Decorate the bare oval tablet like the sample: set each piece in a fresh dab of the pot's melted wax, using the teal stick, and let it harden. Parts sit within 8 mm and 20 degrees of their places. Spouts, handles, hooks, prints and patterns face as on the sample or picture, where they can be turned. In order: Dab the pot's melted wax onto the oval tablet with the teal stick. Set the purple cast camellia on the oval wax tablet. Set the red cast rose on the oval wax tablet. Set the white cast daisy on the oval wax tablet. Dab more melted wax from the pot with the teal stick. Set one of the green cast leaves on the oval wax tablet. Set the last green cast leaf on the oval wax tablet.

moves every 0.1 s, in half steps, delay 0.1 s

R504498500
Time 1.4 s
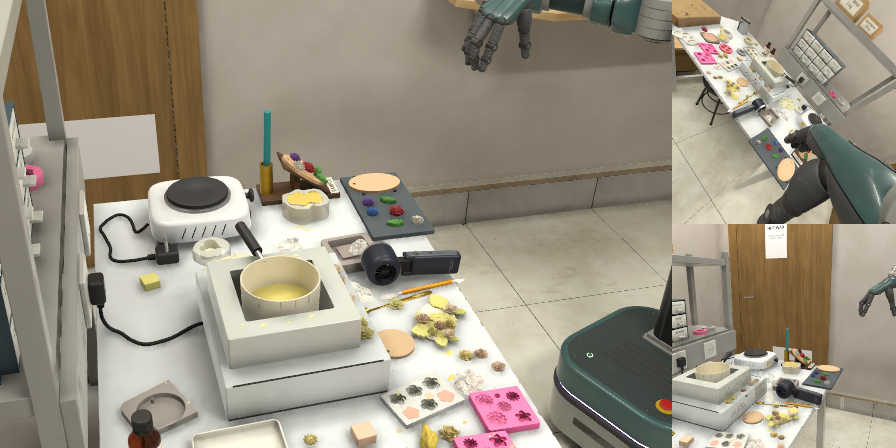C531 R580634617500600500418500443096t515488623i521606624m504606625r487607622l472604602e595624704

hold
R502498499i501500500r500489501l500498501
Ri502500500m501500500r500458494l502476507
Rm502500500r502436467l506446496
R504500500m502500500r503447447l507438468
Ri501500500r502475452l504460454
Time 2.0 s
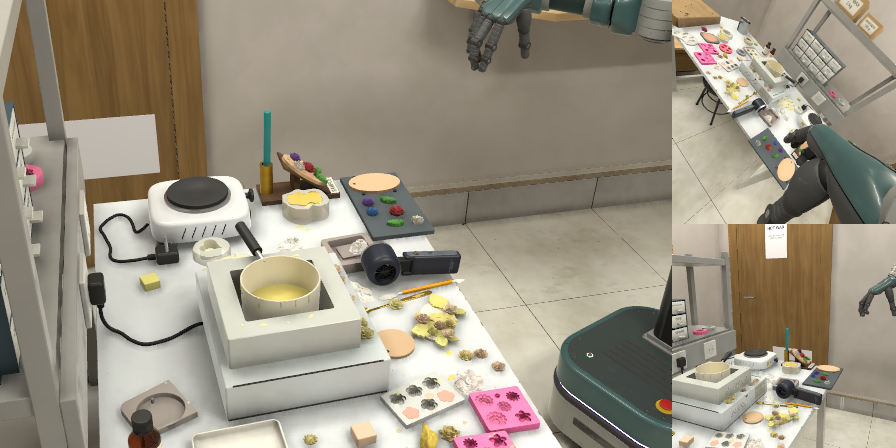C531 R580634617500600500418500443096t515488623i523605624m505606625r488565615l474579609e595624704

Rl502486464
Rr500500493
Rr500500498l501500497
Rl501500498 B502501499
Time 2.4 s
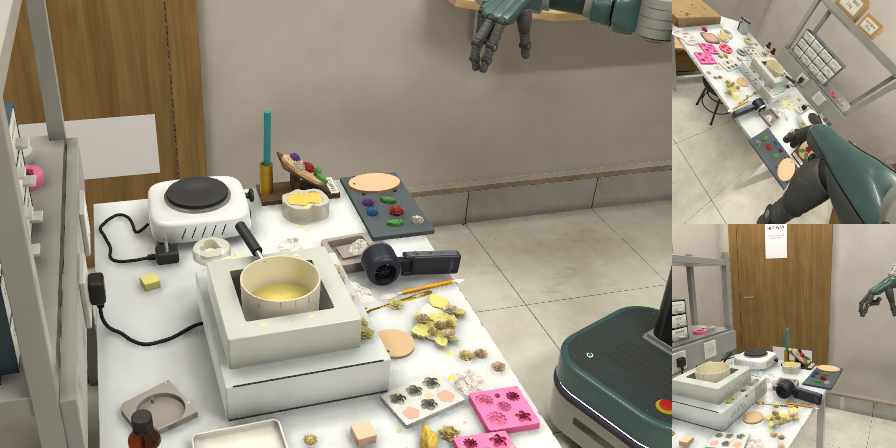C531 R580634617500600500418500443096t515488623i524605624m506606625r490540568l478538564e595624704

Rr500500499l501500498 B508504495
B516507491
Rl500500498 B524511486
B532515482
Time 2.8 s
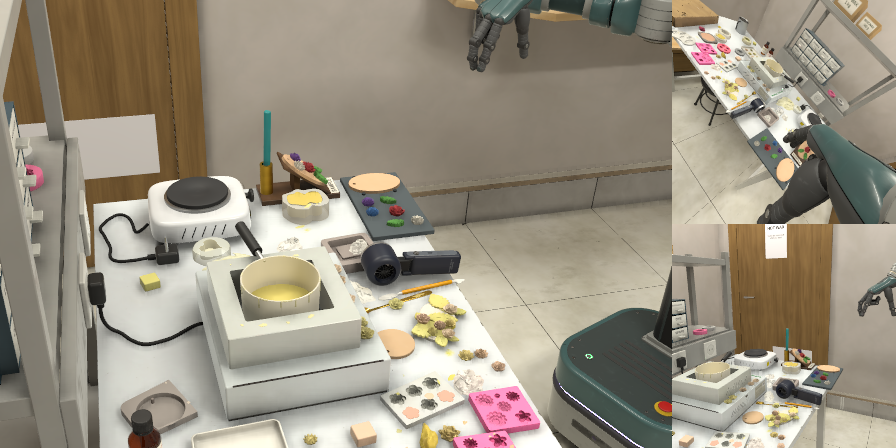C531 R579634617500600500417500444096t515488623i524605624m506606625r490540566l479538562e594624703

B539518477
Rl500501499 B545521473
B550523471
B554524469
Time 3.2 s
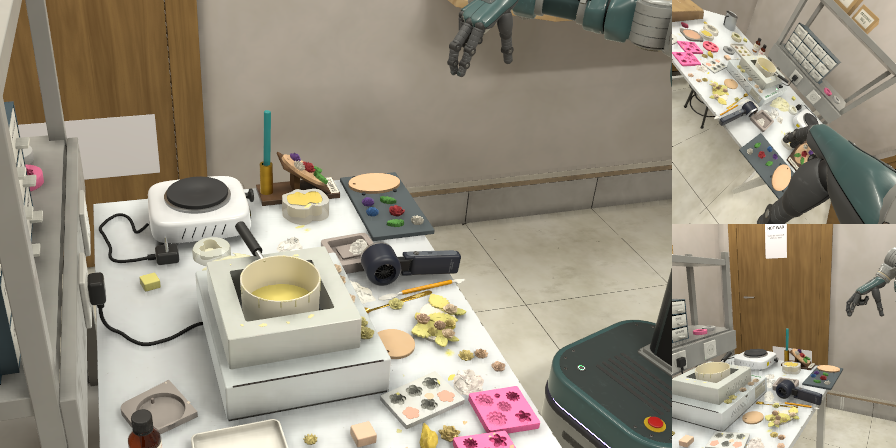C531 R569634610500600500414500449096t515488623i524605624m506606625r490540566l479538560e589624695

B558525467
B560526465
B560526464
B559526465
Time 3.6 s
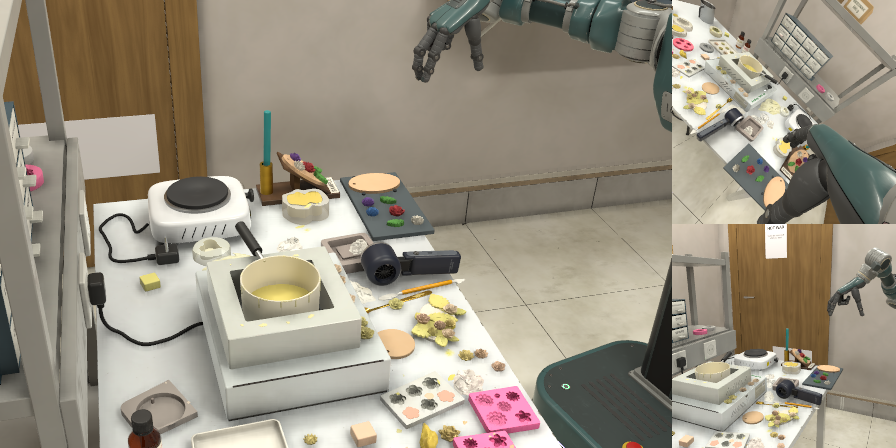C531 R552634601500600500410500457096t515488623i524605624m506606625r490540566l478539560e581624684

B558526466
B556525468
B552523470
B547521473
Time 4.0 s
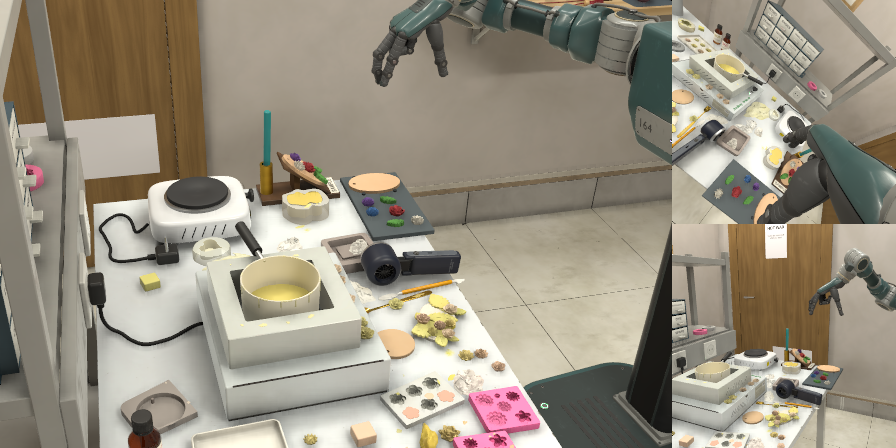C531 R535634594500600500406500467096t515488623i524605624m506606625r490540566l478539560e572624674

B541519476
B534516479
B527512483
B520509488
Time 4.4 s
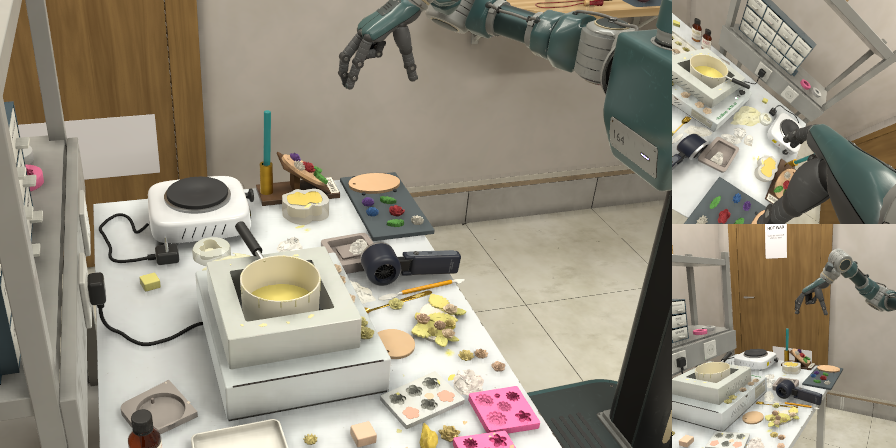C531 R521634590500600500404500473096t515488623i524605624m506606625r490540566l478539560e564624668

B512506493
hold
hold
hold
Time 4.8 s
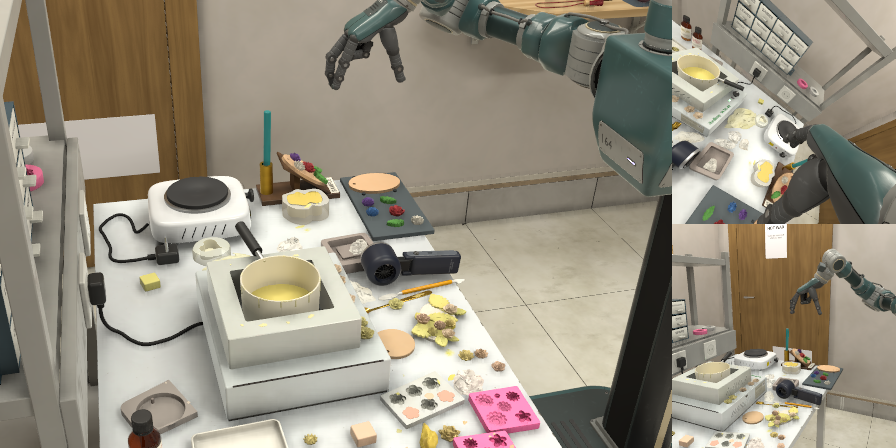C531 R517634589501600500403500476096t515488623i524605624m506606625r490540566l478539560e562624666

hold
hold
hold
hold
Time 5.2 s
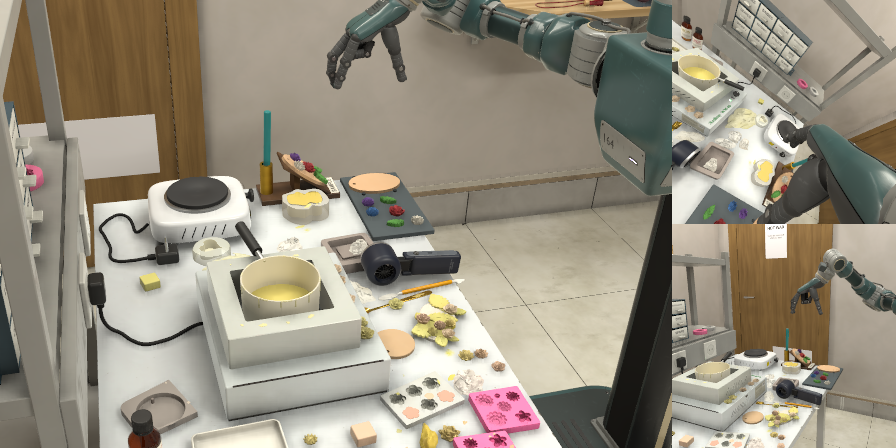C531 R517634589500600500403500476096t515488623i524605624m506606625r490540566l478539560e562624665

hold
hold
R503490498
R502476499e501482502
R502462499e502464503
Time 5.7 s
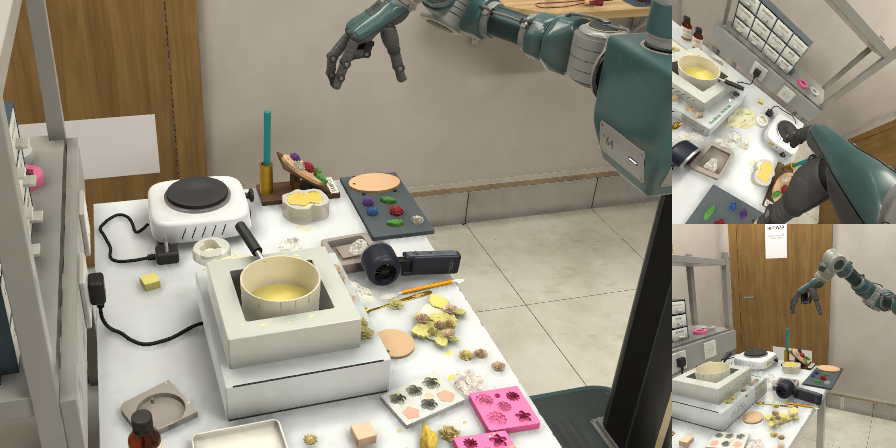C531 R517634589500600500403500476096t515488623i524605624m506606625r490540566l478539560e562624665

R503452498e502452503
R503444498e501450502
R503444498e501450502
R502448499e501452502
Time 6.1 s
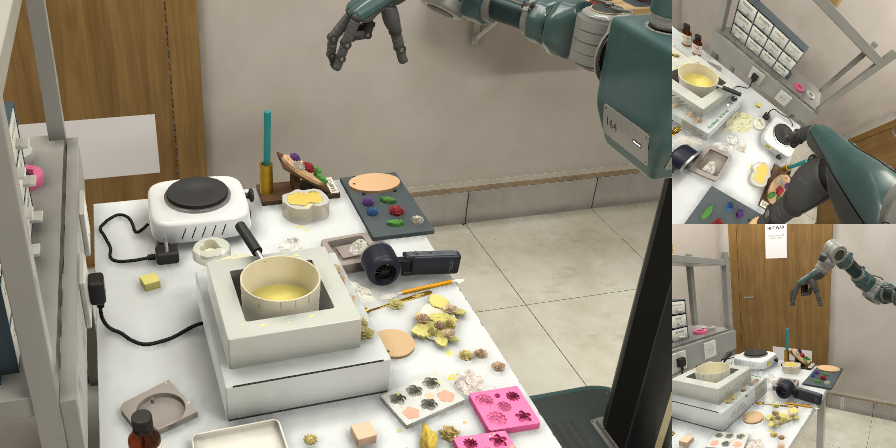C531 R517624589500600500403500476096t515488623i524605624m506606625r490540566l478539560e561615665

R503452498e502454503
R503454498e502454503
R503452498e502454503
R502452499e502454503
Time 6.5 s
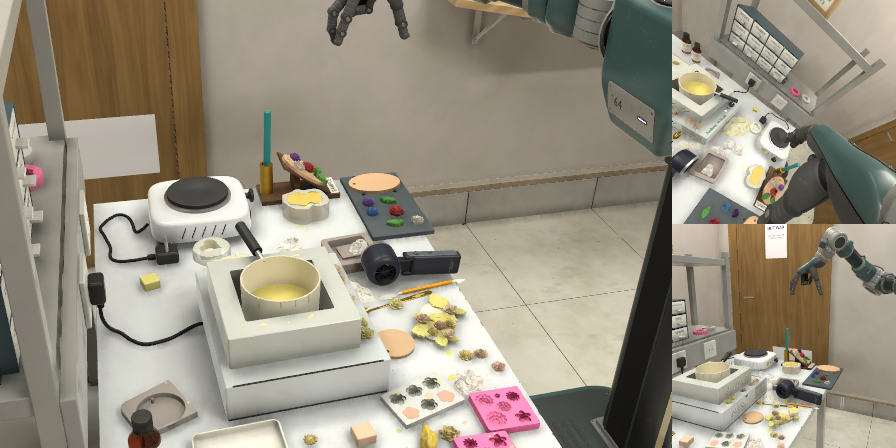C531 R517614589500600500403500476096t515488623i524605624m506606625r490540566l478539560e561605665

R502450499e502454503
R503452498e505452504
R503454498e501456502
R503460498e502458503
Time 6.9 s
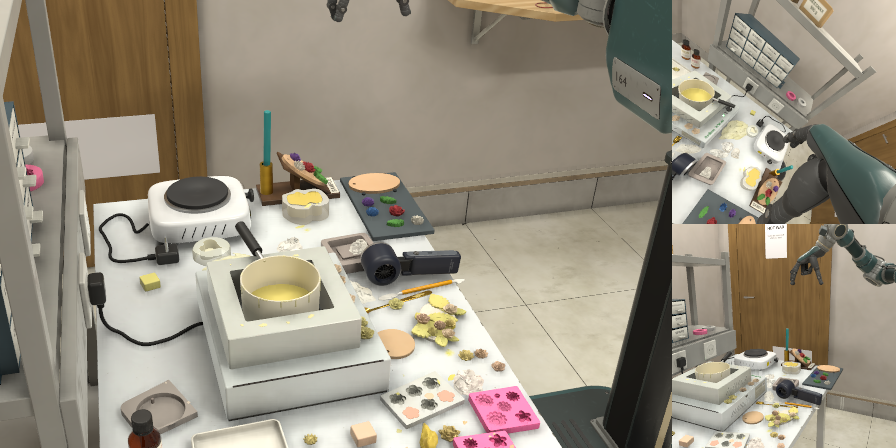C531 R517604589500600500403500476096t515488623i524605624m506606625r490540566l478539560e561595665

R503470496e506464506
R503482498e506478506
Re505492504
hold
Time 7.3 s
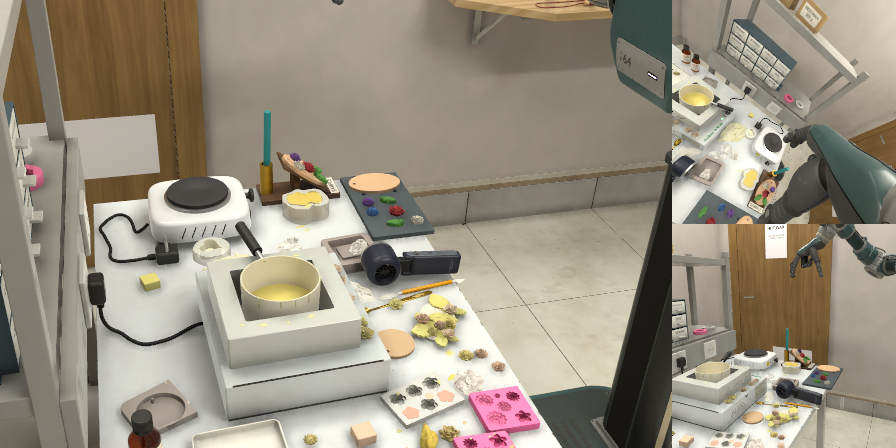C531 R517597589500600500403500476096t515488623i524605624m506606625r490540566l478539560e562587665

hold
hold
hold
R493508504500494500500t500505501i500491501m500494500
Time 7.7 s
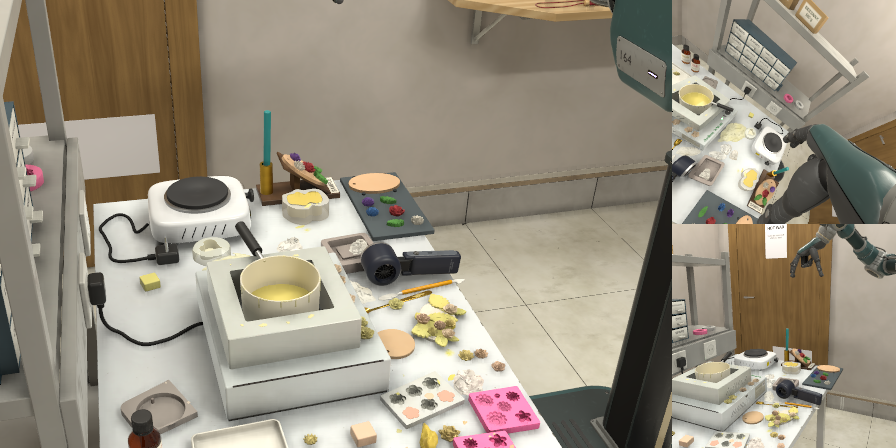C531 R517597589500600500403500476096t515488623i524605624m506606625r490540566l478539560e562587665

R482522513500486500500t500511501i500486501m500489500
R469538522500478500500t500511501i500486501m500488500
R459550530500470500500t500513500i500489500m500488500
R449564536500462500500t500512500i500489500m500488500
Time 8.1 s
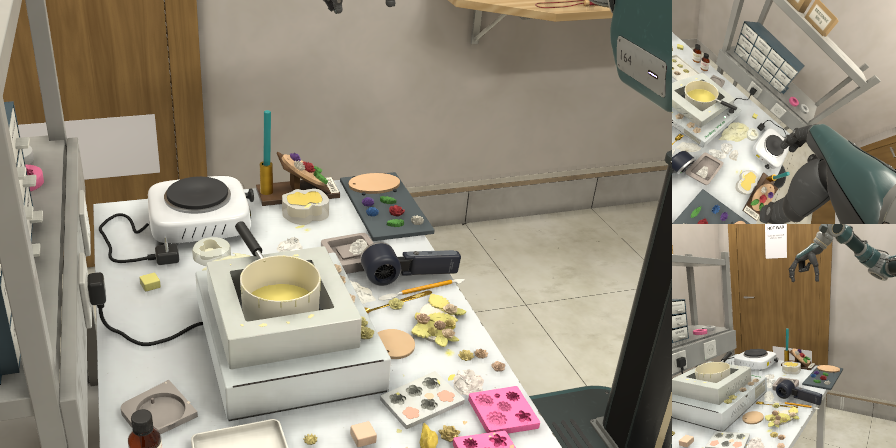C531 R512603593501600500406501465080t515498624i524591626m506595625r490540566l478539560e565590668

R440574541498456501500t500513500i500489500m500488500
R438578544499454503500t500513500i500489500m500488500
R436578545499454503500t500512500i500488500m500488500
R435578544501452502500t500510500i500489500m500488500
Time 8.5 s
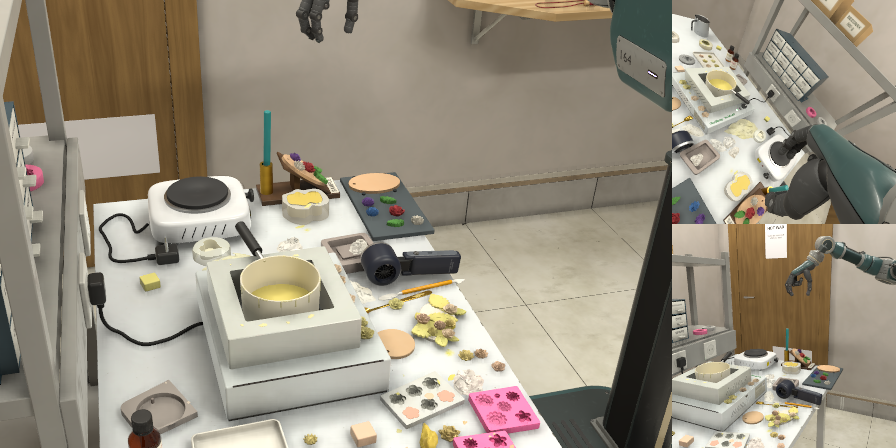C531 R500618602501600500422500437050t515514624i524578626m506581625r490540566l478539560e571595673

R435580544501452502500t500509500i500494500m500490500
R437578543501454502500t500502500i500496500m500495500
R439576543499456503500t500503500m500497500
R447566537499458503500t500499500
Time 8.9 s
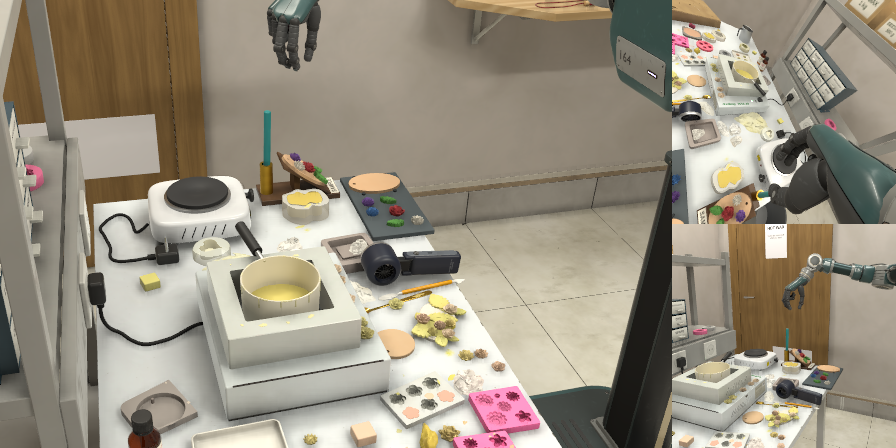C531 R486635611501600500447500415032t515522624i524569626m506570625r490540566l478539560e568601670

R456556532501464502500t500506499i500496499m500496499r500500499l500500499
R467540523501474502500t500502500i500500499m500499500e464512461
R479526516501484502500t500504499i500499499m500498499e475502473
R492510507501492502500t500500501i500502500m500501500l501500500
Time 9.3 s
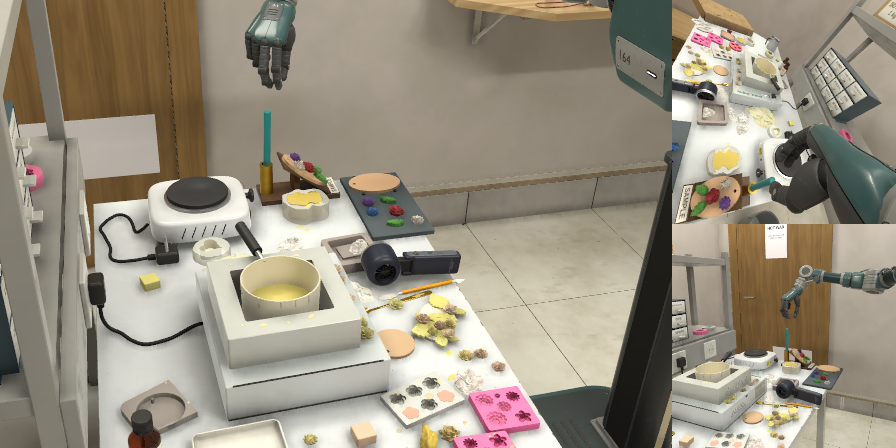C531 R476646618500600499467499406026t515525624i524566625m506567625r490540566l478539559e560606662

R501502502r500500501
hold
hold
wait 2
R505496497
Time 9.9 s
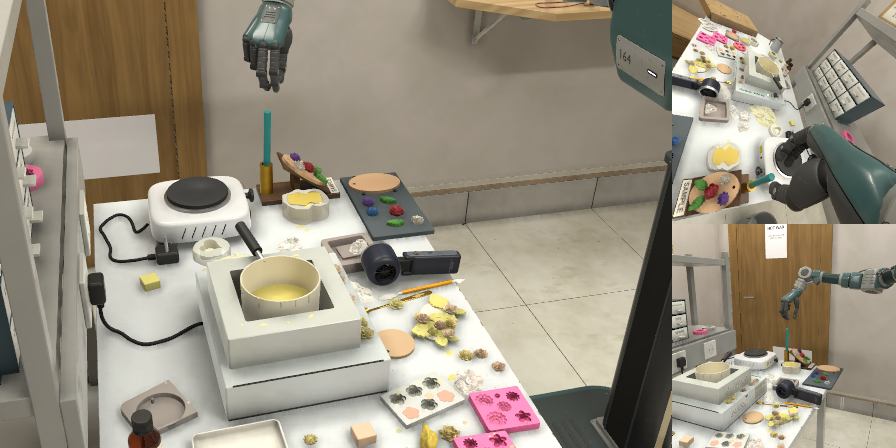C531 R476647619500600500469500405027t515525625i524568625m506568625r490540566l479539559e559605660

hold
hold
R503498498
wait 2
R498510497500508500500
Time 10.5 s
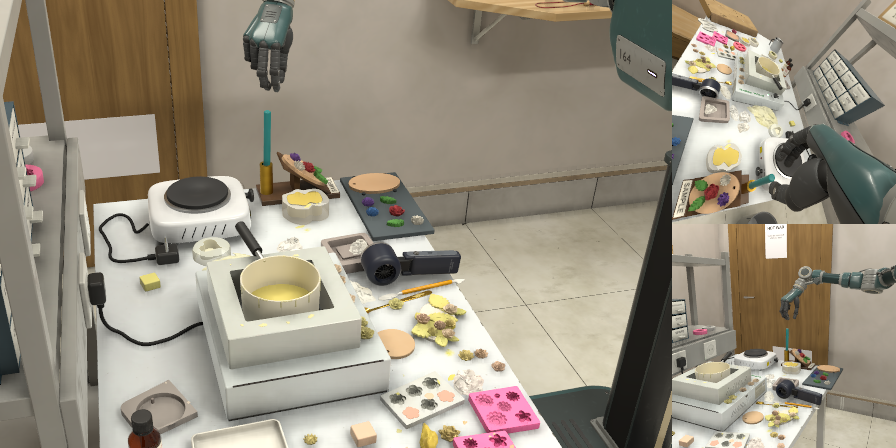C531 R476647618500600500469500405027t515525625i524568625m506568625r490540566l479539559e559605661

R490526494500518500500
R483542491500530500500
R482552489500534500500
R488558491501524502500
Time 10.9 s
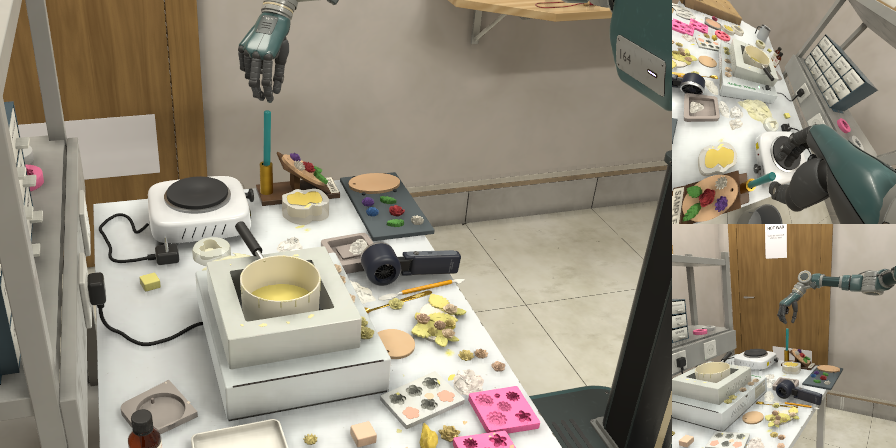C531 R473653617500600500455500411027t515525625i524568625m506568625r490540566l479539559e560607661

R495556496501512502500
R501546497
R503532498
R503516498
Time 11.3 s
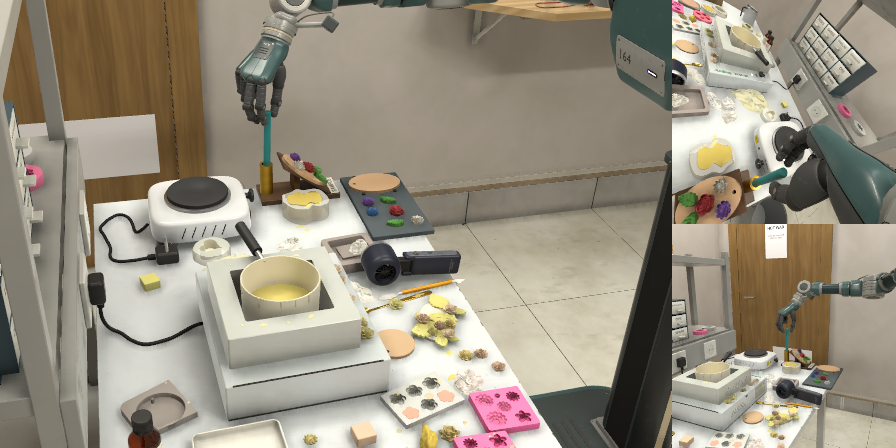C531 R472664617500600500448500415027t515525625i524568625m506568625r490540566l479539559e560612660

hold
hold
hold
R501498502t500507499i500497500m500496500
R499498503
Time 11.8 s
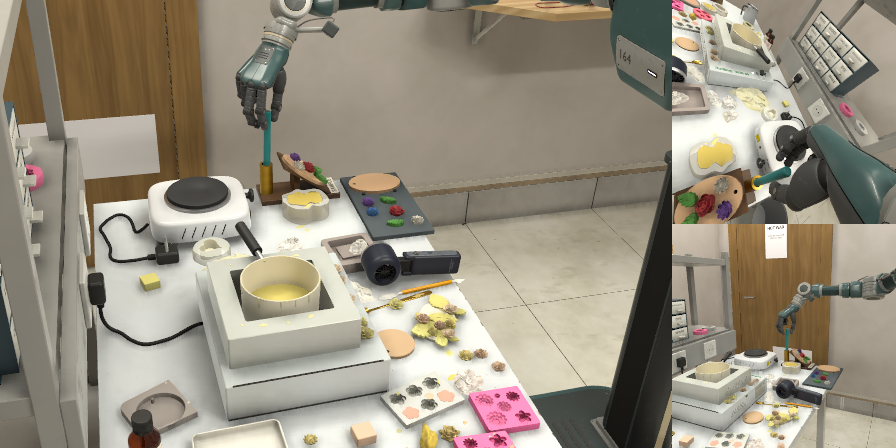C531 R472666617500600500448500415027t515525625i524568625m506568625r490540566l479539559e560613660

Ri500497500m500496500
Rt500504500i500497500m500496500
Ri500497500m500496500
Rt500503500i500497500m500496500
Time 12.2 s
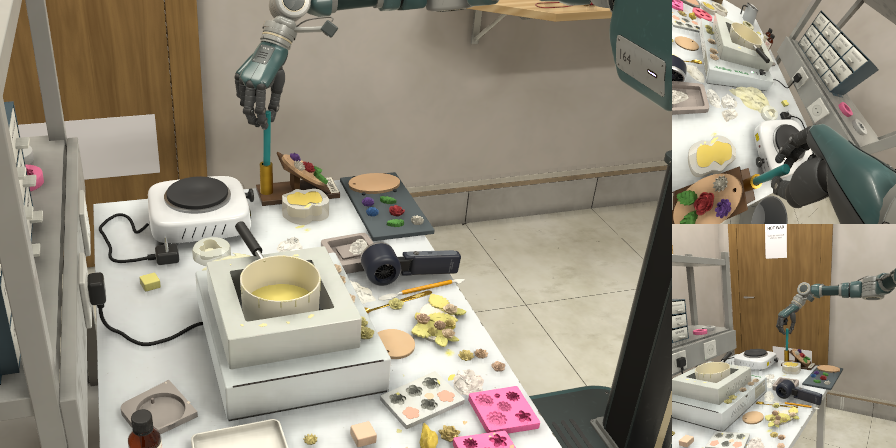C531 R471666617500600500448500415016t515532624i524564625m506562625r490540566l479539559e560613659

Rt500504500i500496500m500496500
Rt500504500m500496500
Rt500504500i500496500m500496500
Rt500499500i500501500m500496500
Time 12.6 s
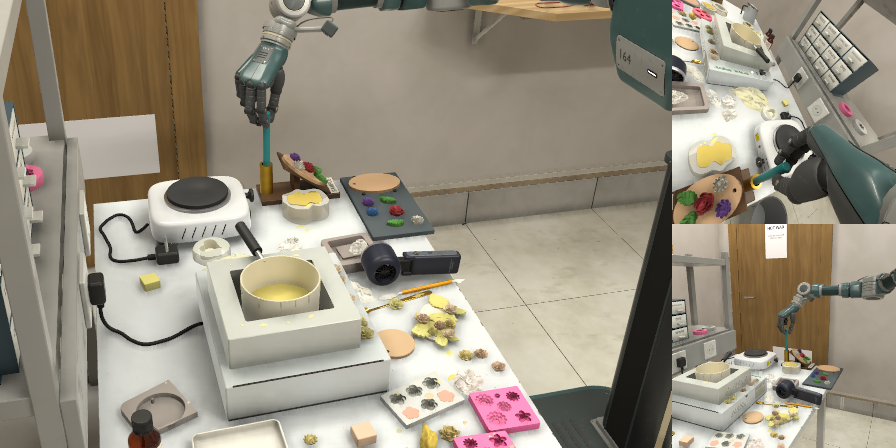C531 R471666617500600500448500415008t515536624i524561625m506558625r490540566l479539559e560613659

Rm500495500
Rt500505498i499498499m500499499r500501499
Rt501511497i499495499m500498498r500500497l500500498
Rt501509497
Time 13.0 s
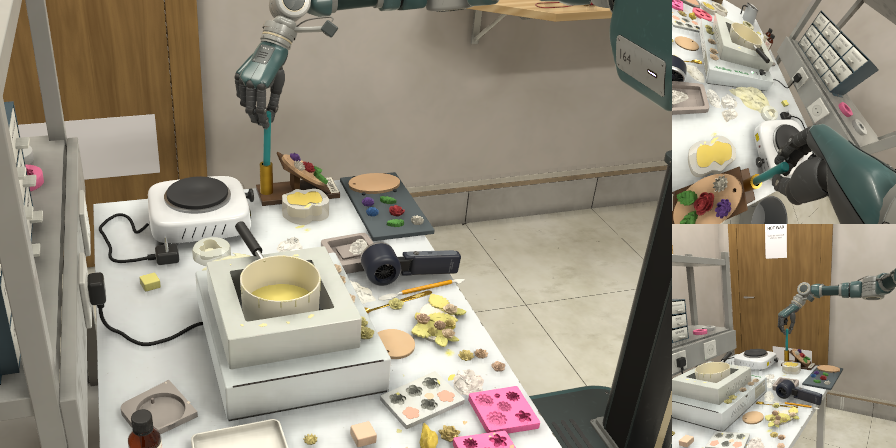C531 R471666617500600500448500415006t515536624i524561625m506554625r490540566l479539559e560613659

Rt501508498i499494499m500498499r500500497l501500497
Rt501508498i499493498r500500497
Rt501505498i499495498r500500498
Rt500502500i500499500m500500499r500500501l500500501
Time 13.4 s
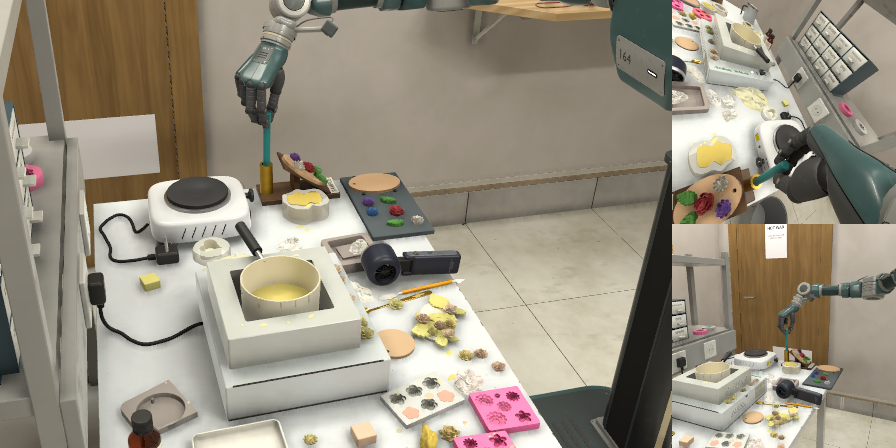C531 R471666617500600500448500415004t515538624i524561626m506554624r490540562l479539556e560613659

Rt500499500i500501500m500501500
Rt500499500i500502500m500502500
Rt500498500i500502500m500503501l500500501
Rt500497500i500503500m500504501
Rt500493500i500506500m500509501r500500501
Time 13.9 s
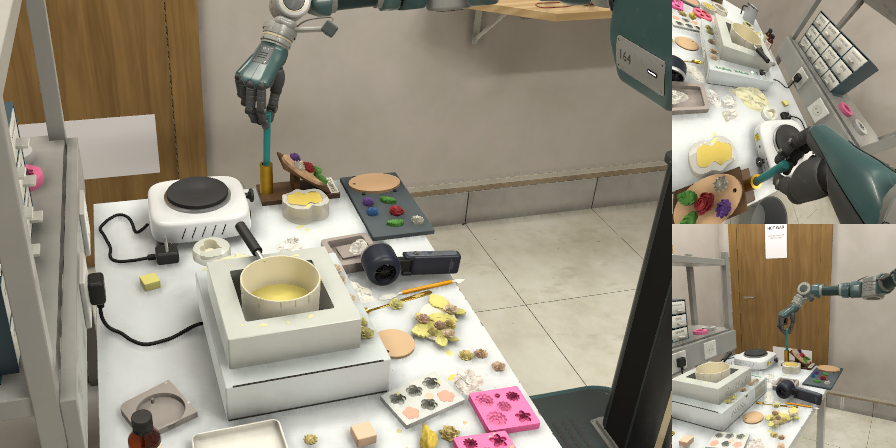C531 R471666617500600500448500415008t514536624i524563626m506555624r490540564l479539557e560613659

Rt501492500i500504500m500509501l500500501
Ri500502499m500508500r500500502
Rm500504500l500500501
Rt500498500i500499500
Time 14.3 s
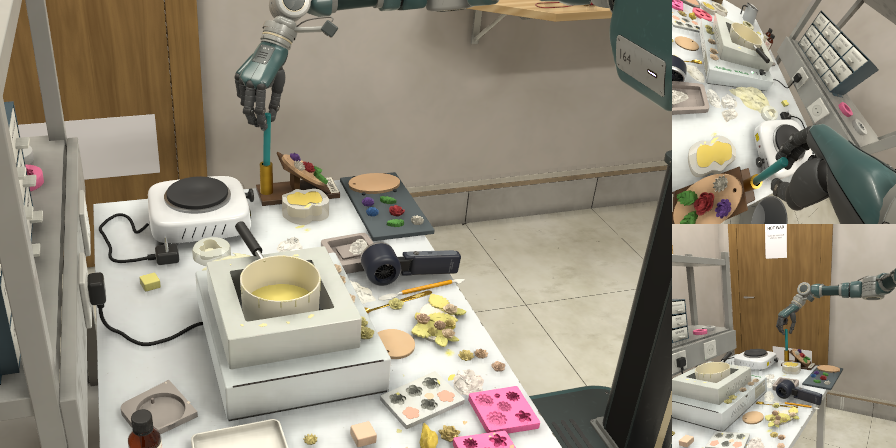C531 R471666617500600500448500415022t515529624i524568626m506565625r490540565l479539558e560613659

Rl500500501
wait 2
R508498489m500501501
R511498482
R510498485
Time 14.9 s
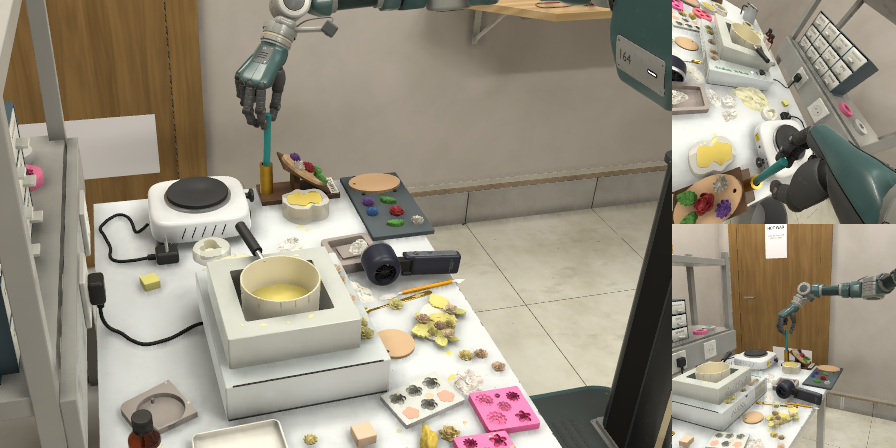C531 R471666616500600500448500415024t515527624i524567626m506566625r490540566l478539560e560613659

hold
hold
hold
Rt500504501i500494500m500494500
hold
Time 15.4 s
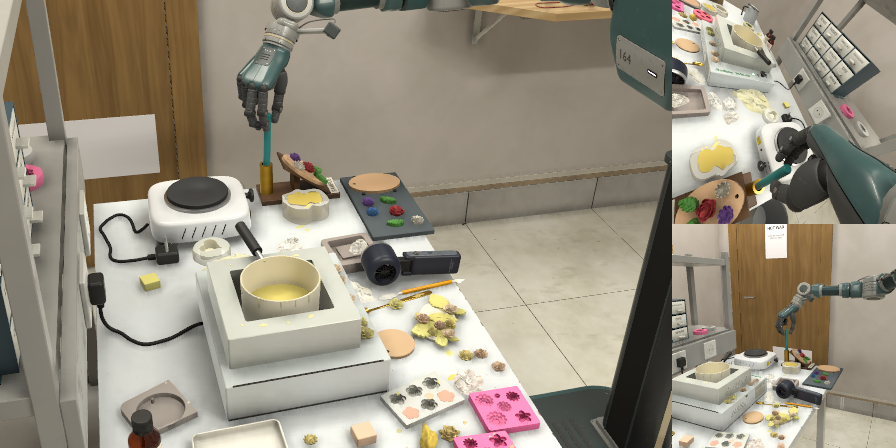C531 R472666615500600500448500415025t515527624i524567626m506567626r490540566l478539560e560613660

Rt500505500i500494500m500494500
Rt500506500i500494500m500494500
Rt500506500i500494500m500494500
Rt500505500i500494500m500494500
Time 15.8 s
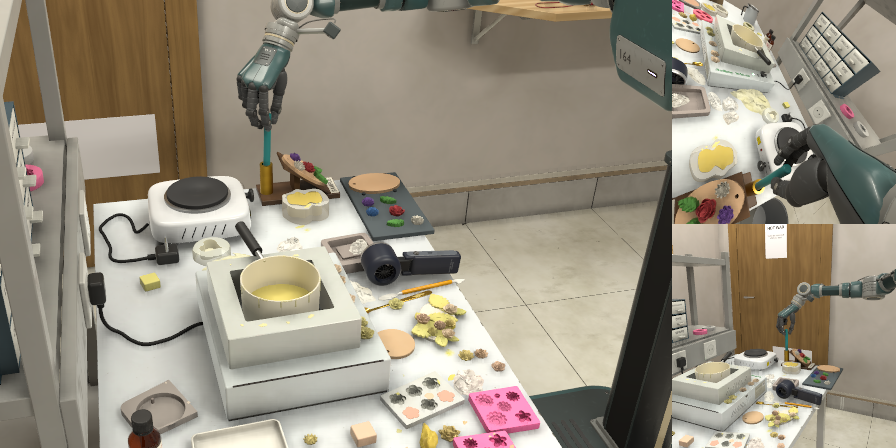C531 R472666615500600500448500415013t515532625i524560626m506560626r490540566l478539560e560613660

Rt500501499i500493499m500499499
Rt500504498i499498499m500497498
Rt501510497i499497498m500495497r500501499l501500499
Rt501514496m500494497r500500497l501500497
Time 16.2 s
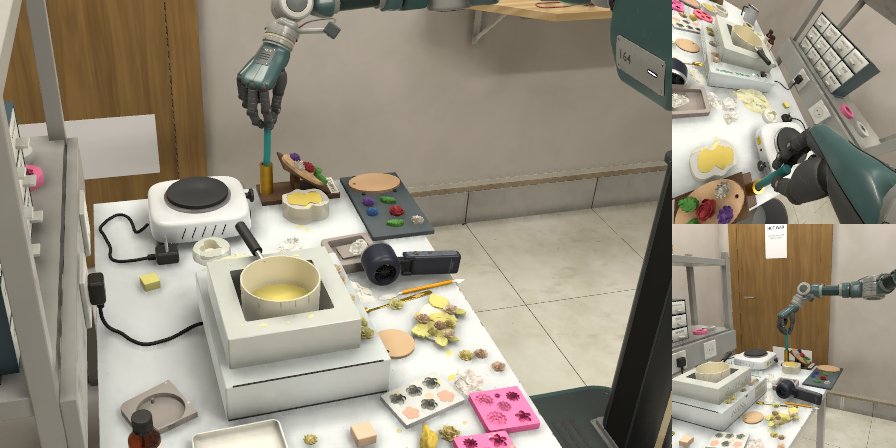C531 R472666615500600500448500415007t515533625i524553626m506558626r490540566l478539560e560613660

Ri499497499
Rt500511497i499496499m500493498r500500497
Rm500493497r500500497l501500498
Ri499495498l501501498
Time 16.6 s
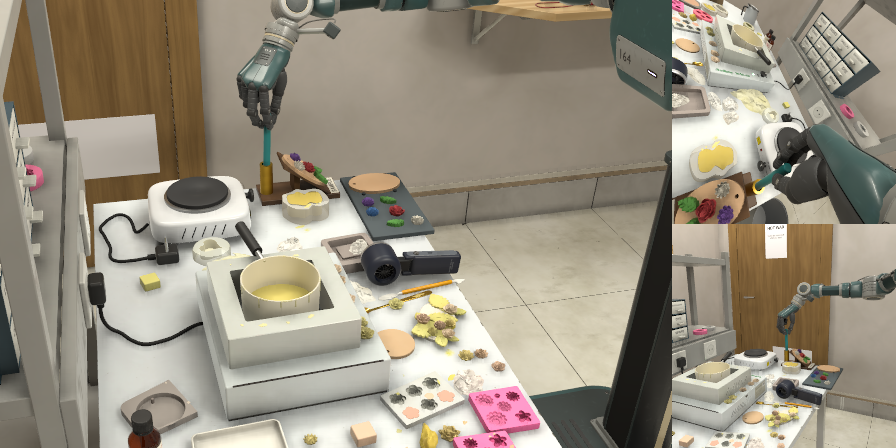C531 R472666615500600500448500415005t516536624i524555625m506558626r490540563l479539557e560613660

Rr500500497l501501498
Rr500500497l500500498
hold
R502490499i499497499r500501497l500500498
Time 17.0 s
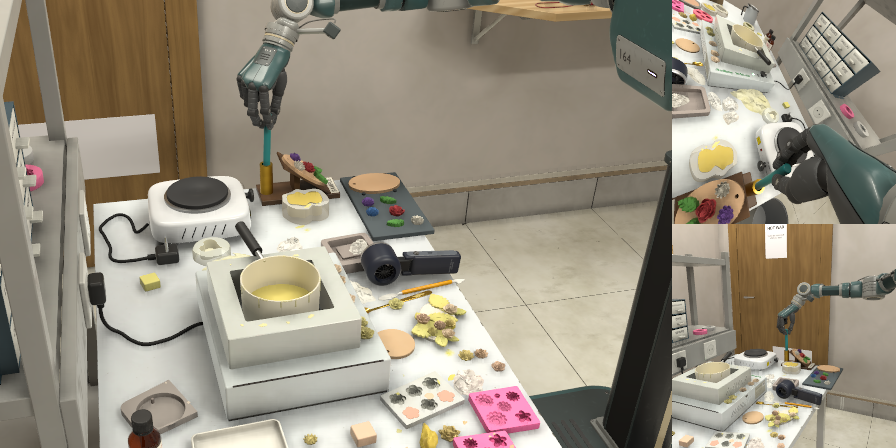C531 R472666615500600500448500415005t515535625i524554625m507557626r490540559l479540554e560613660

R502476499
R503454498
R503434498m499493497r499501499l500501499
R503418498e493470504
